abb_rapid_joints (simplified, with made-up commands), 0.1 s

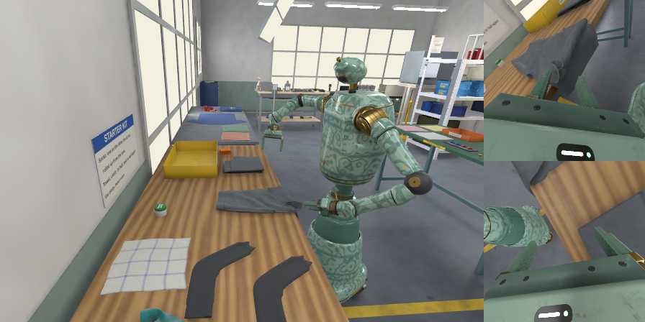R joints 90 78 -107 119 109 -58 -20, 386 -289 977, 14 41 -90, 95 -31 1, 110. L joints -26 54 -31 108 9 22 -41, 280 210 839, 67 -68 -31, -66 -35 -67, 49. Torso joints 397. Base. Camera 726 1329 1518, -8 -93 -36, -100 8 2
T_ROB_R: MoveAbsJ [89.9,77.8,-107.1,119.5,108.6,-58.3,-20.3], v10, fine, tool0;
T_ROB_R: g_MoveTo 110.0;
T_ROB_L: MoveAbsJ [-25.7,54.2,-30.8,108.0,9.1,21.9,-41.0], v10, fine, tool0;
T_ROB_L: g_MoveTo 49.2;
Set_torso [396.5];
Set_base [0.0,0.0,0.0];

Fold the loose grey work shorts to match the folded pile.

T_ROB_R: MoveAbsJ [89.8,77.5,-107.1,119.2,108.6,-58.2,-20.2], v20, fine, tool0;
T_ROB_L: MoveAbsJ [-25.5,54.7,-31.0,108.0,9.4,22.1,-40.5], v20, fine, tool0;
T_ROB_L: g_MoveTo 54.2;
